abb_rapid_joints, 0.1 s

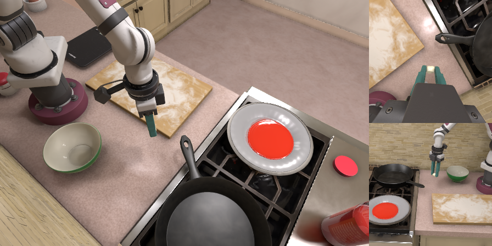R joints 35 23 114 -12 46 -53, 301 -210 124, 4 -2 -100, 10 -99 3, 22. Camera 325 -533 610, 10 55 -83, 99 -14 3
MoveAbsJ [35.0,23.3,114.4,-11.9,46.4,-52.9], vmax, fine, tool0;
g_MoveTo 21.7;

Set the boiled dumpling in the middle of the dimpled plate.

MoveAbsJ [31.8,27.3,107.9,-8.0,43.5,-48.2], vmax, fine, tool0;
g_MoveTo 21.4;
